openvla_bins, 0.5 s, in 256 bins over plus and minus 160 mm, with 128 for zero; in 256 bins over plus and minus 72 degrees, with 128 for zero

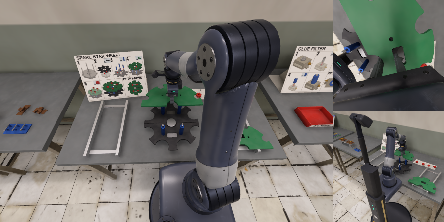R 28 -68 705, 0 59 81, -3 -81 59, 33. Base. Head -3 54. Camera 734, 0 -58 -81

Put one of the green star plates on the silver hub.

128 137 128 128 128 128 0 128 128 128 128 128
